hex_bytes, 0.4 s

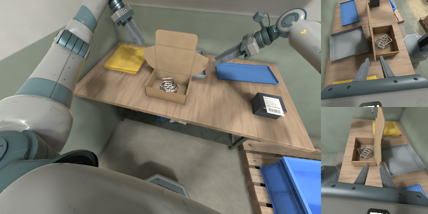R 280 351 551, -62 72 30, 45 1 89, 40. L -111 332 707, 52 84 -16, -29 0 -96, 41. Base. Camera 583, 0 80 60, 100 0 0

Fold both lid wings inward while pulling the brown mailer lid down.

99191687B8F06416D5AF17EC8037F4800800800AEF800800800
